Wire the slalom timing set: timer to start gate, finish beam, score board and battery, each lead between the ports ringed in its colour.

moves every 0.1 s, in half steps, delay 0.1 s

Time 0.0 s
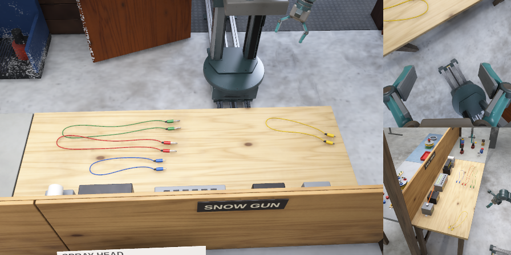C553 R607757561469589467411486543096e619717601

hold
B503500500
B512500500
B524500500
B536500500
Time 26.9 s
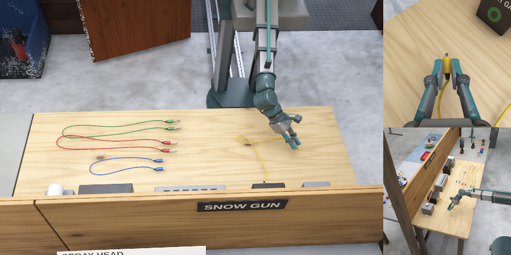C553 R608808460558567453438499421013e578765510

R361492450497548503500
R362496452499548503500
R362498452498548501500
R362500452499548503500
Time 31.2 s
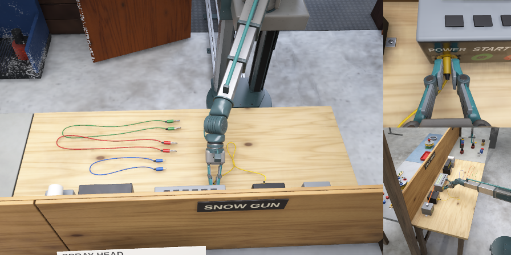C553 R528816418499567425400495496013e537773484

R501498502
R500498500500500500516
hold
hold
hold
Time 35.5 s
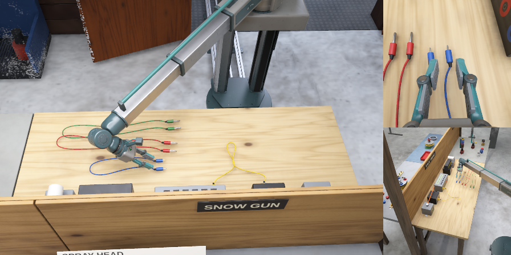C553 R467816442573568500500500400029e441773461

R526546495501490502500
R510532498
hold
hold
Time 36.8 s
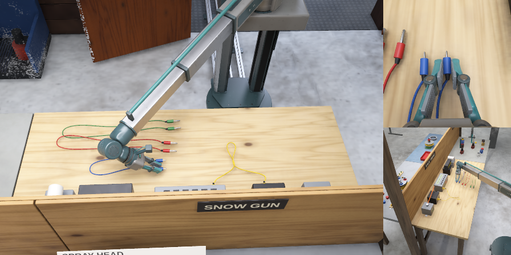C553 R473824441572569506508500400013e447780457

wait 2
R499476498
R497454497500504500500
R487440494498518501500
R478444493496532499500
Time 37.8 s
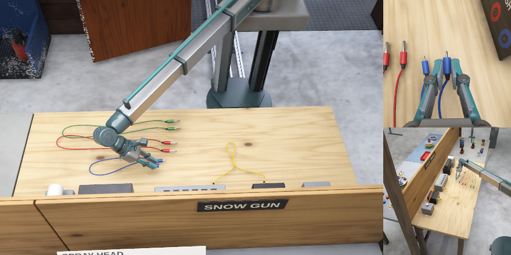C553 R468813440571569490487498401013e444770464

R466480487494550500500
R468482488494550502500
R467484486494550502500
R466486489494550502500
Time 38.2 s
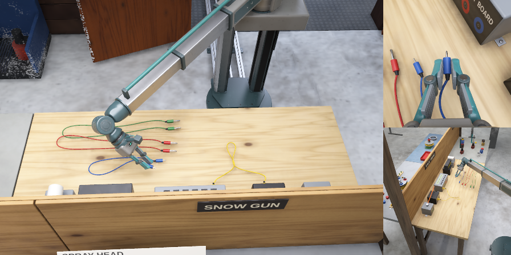C553 R464810437566569471463496407013e443767474

R466488489494550502500
R466492489497550503500
R466494487497548503500
R466496487497548503500
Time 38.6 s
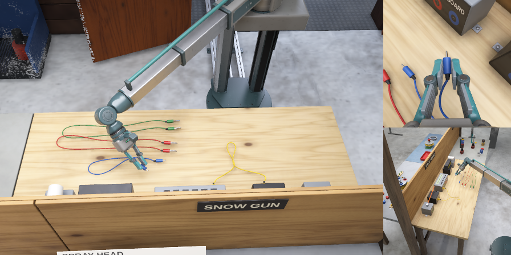C553 R458808435552569450436493424013e445765482

R466498489495550504500
R466500489495550504500
R466502489496550506500
R464506489498550505500
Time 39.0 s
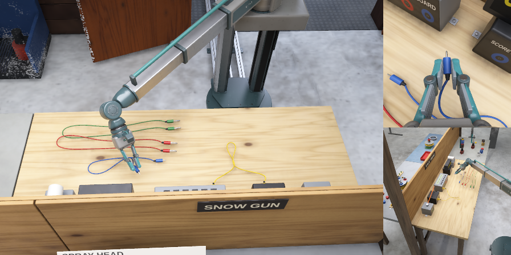C553 R452807433535568436418490444013e449765488

R464508489498550505500
R464510489498550505500
R467510491498548505500
R467512491498546505500
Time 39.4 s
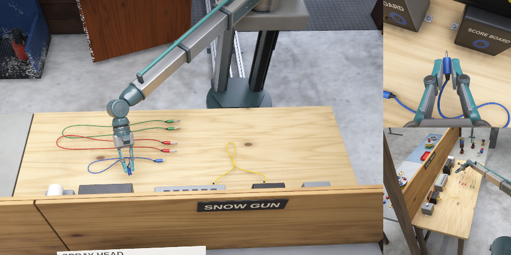C553 R446808431514568428406487470013e455766491

R472510493499538504500
R479508495499528503500
R489504498499516503500
hold
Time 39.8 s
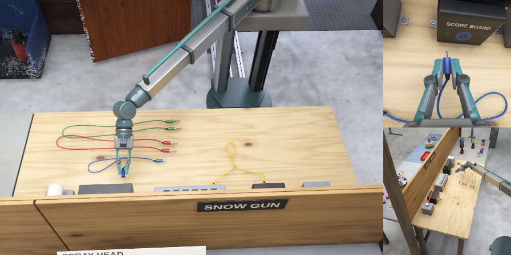C553 R441810430495567426402485492013e460768491

R499500498500504500500
hold
hold
R500500500
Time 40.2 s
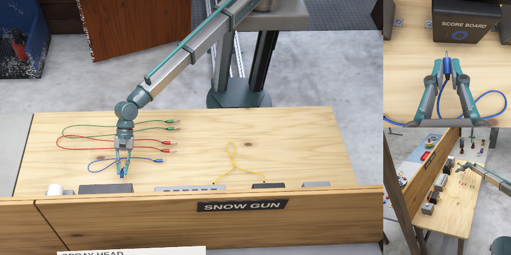C553 R441810430492567426401484496013e461768490

R494506494
R480516480503500501500
R466526463
R455532452504502501500
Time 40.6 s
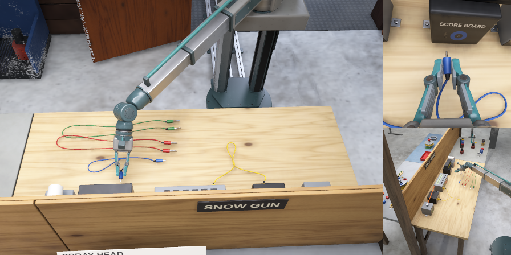C553 R440811429492567426401484496013e460769489

R459528451
R473518454
R486510462
R497504469
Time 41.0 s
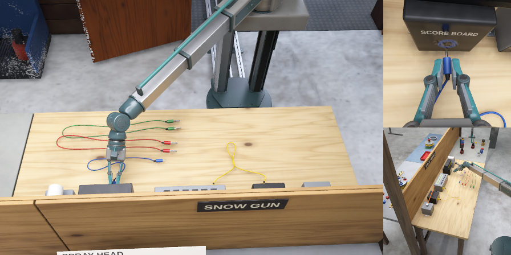C553 R433816420492569428401484496013e454772481

R501502472
R501500472
R501498468
R502498463
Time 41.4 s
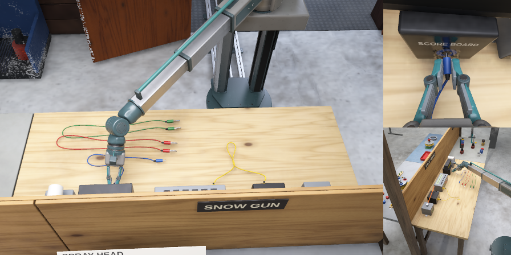C553 R433816416491569428401484497013e454773476

R502500465
hold
R499500479
R500500494
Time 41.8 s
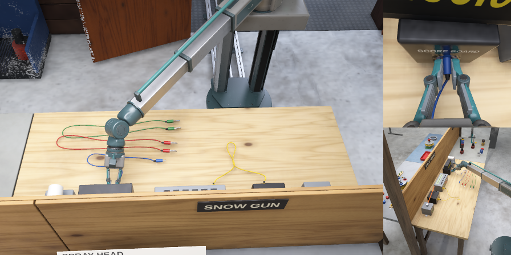C553 R433816414492570429401484496013e453772473

R499500498
hold
R501500497
hold
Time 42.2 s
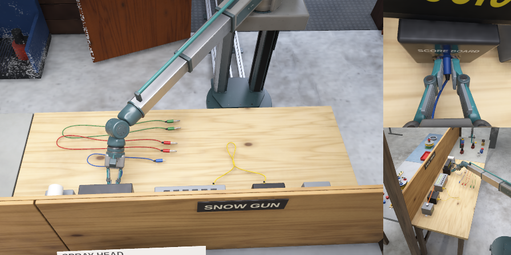C553 R433816414491569428401484497013e454773474

hold
R502500499
R501500502
R501500504
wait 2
R501500502
R500500500500500500515
hold
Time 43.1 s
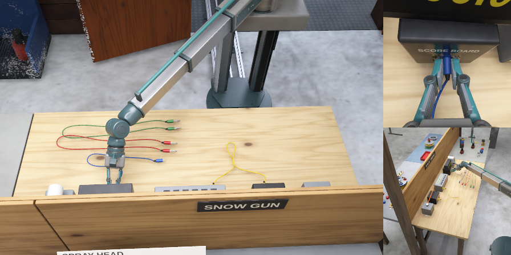C553 R433816414491569428401484497013e454773474

hold
hold
hold
hold
R503482509
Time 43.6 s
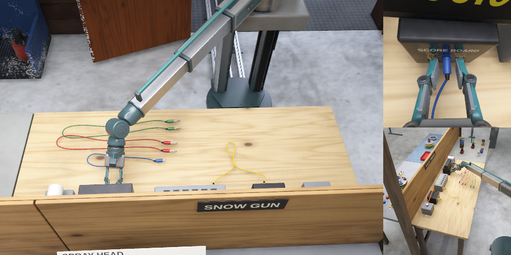C553 R433816414491569428401484497028e454773474

R507466521499498498500
R512456534499488498500
R517460541499476496500
R522470543499464496500
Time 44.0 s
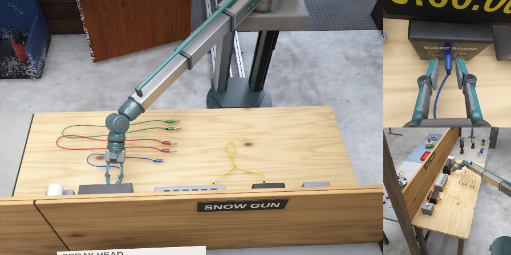C553 R434812417493569428401485495028e454769477

R524482542501456496500
R528490541500452494500
R527494539500450494500
R526496542500450494500
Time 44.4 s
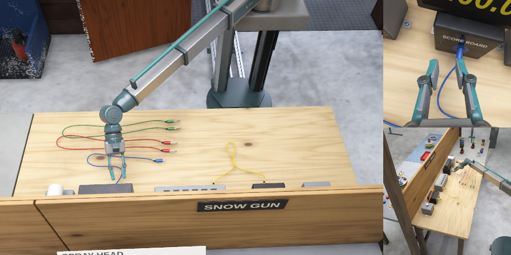C553 R438808424510569428404487474028e449766483

R526496542500450494500
R526496542502450493500
R526498542502450495500
R526500542502450495500
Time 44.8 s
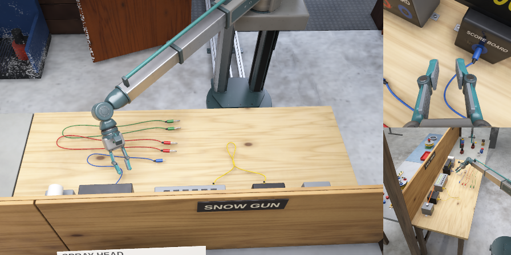C553 R442807431535568435417490445028e441766486

R526502542502450495500
R526502542504450494500
R524504544504452494500
R524504544504452494500
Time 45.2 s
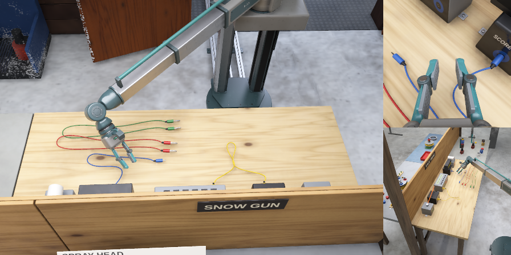C553 R447808438553567449435493424028e435766485

R524506544504450494500
R524508542505450496500
R524508542505450496500
R524510542505452496500
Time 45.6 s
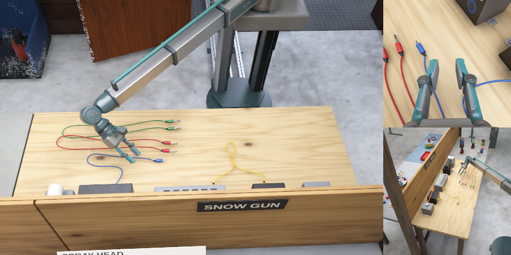C553 R450808445565567465456496410028e431767482

R523508541505454496500
R519508534505462496500
R513506525504470499500
R508504516502482499500
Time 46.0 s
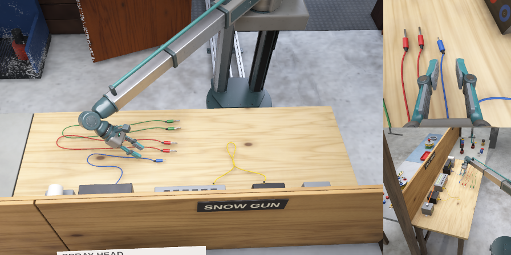C553 R454810452574566486482499402028e430769478

hold
hold
hold
hold
R518510496500494500500
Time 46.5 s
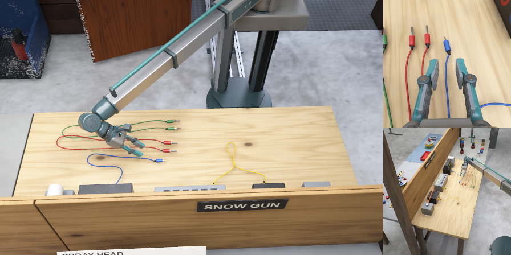C553 R455810454575566491488500401028e430769476

R538520493500488500500
R562532490500478500500
R574538488500474500500
R572544489500474500500
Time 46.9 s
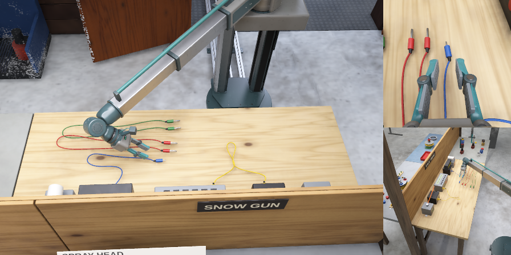C553 R461814452575566497496500400028e434772473

R562550490500478500500
R540550494500486500500
R522544496500492500500
R508528499
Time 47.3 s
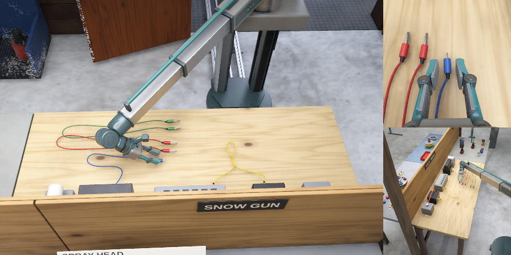C553 R471822451575566506507500400028e444779467

hold
hold
R500502500
R500502500500500500472
hold
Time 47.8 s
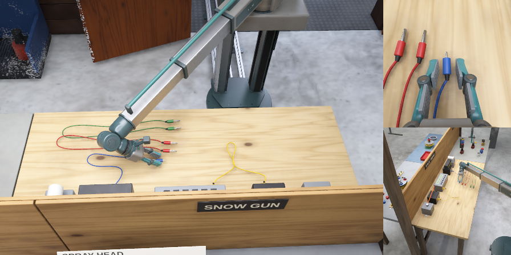C553 R472824451575566506508500400028e445782466

R500500500
hold
hold
hold
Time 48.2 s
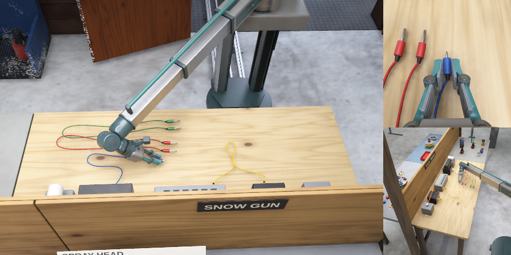C553 R472824451575566506508500400013e445782466

hold
hold
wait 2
R500478500500502500500
R501456497500506500500
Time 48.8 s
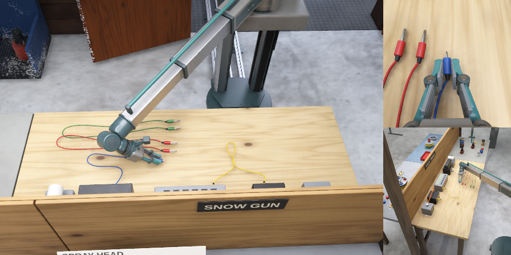C553 R472824451575566506508500400013e445782466

R501442491500518500500
R503444486498530501500
R504456482497542499500
R505468479496548499500
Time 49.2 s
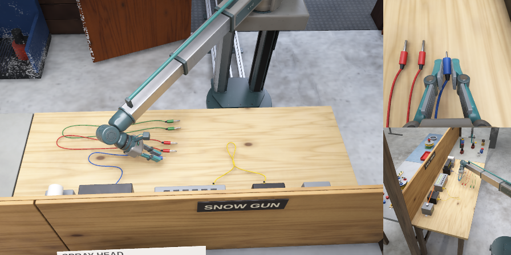C553 R472817450575566500500500400013e445775468

R505476479496550499500
R505478479496550501500
R505480479496550501500
R505482477496550501500
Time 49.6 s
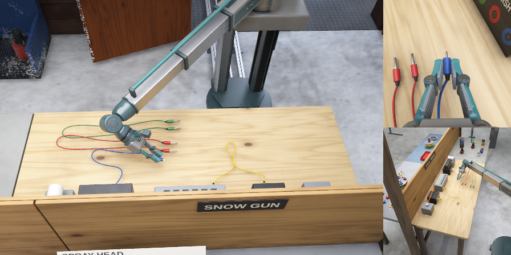C553 R473812446571566476470498405013e448771477

R505484477496550501500
R505486477496550501500
R505488479496550501500
R503490480497550503500
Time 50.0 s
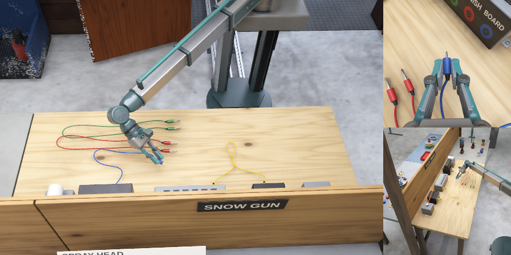C553 R474809442561566456444496417013e454768485

R503492480499550503500
R503494480499550503500
R503496480499548503500
R504498482497548503500
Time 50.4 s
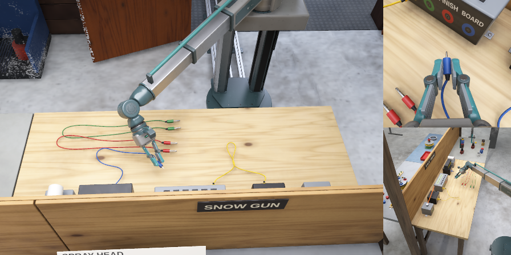C553 R474808439545566440423494436013e463767491

R502500482497550503500
R502500482497550503500
R503502480499550503500
R503504480499550504500
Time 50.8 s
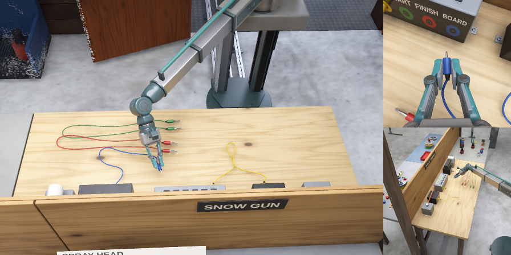C553 R475808436526566429409492460013e474767495

R502508482499548504500
R503508484499546504500
R502506487499538503500
R500504489499530503500
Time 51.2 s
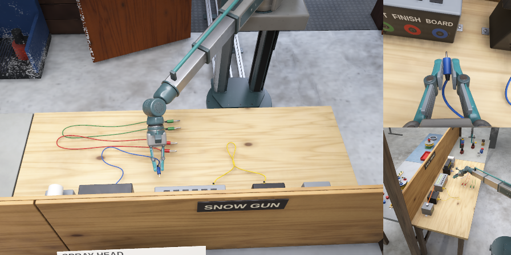C553 R475809433505566425402490486013e486767495

hold
R501502497
R500500500500502500500
hold
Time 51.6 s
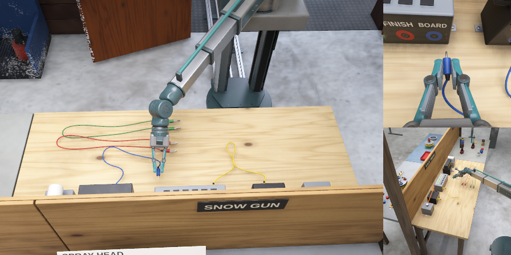C553 R475809432496566425401489496013e491768495

R500500500
hold
R506508494
R518518479500502500500
R530530464
R536538453
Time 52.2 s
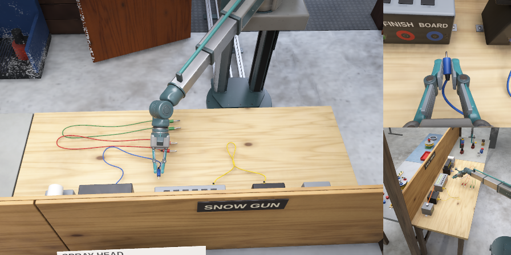C553 R476810431496566425401490496013e492769494

R534534452500502500500
R522522456
R512510464
R504504471
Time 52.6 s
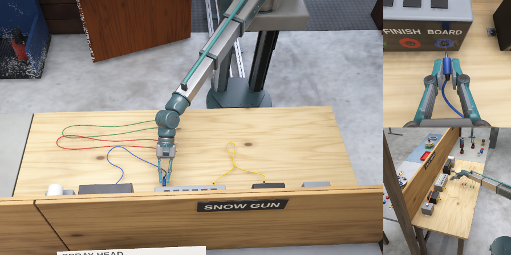C553 R481815424495566425401490497013e497773487

R501502474
R502500470
R501500468
R502500463
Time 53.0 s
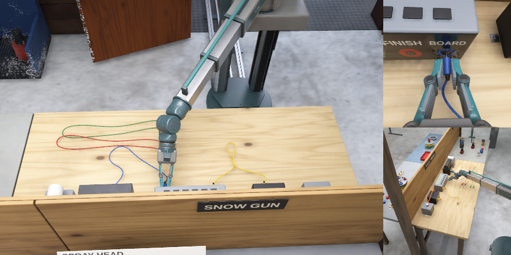C553 R482816419495566425401490497013e497774482

R500500466
R501500468
R499500479
R500500494
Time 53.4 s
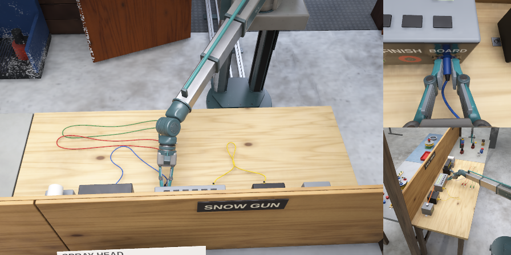C553 R482816416496567426401490497013e497773479

R499500498
R499500498
hold
R501500497
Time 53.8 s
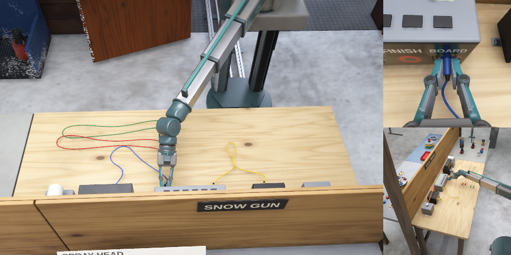C553 R482816416495566425401490497013e497774480

hold
hold
R500500500
R501500502
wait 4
R500500500500500500516
hold
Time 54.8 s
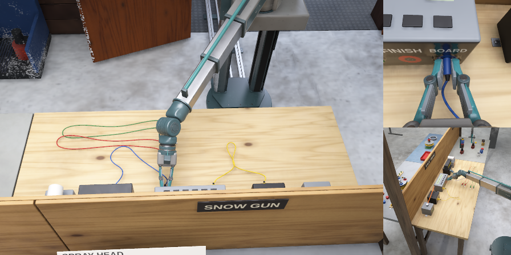C553 R482816416495566425401490497013e497774480

hold
hold
hold
hold
R502482510
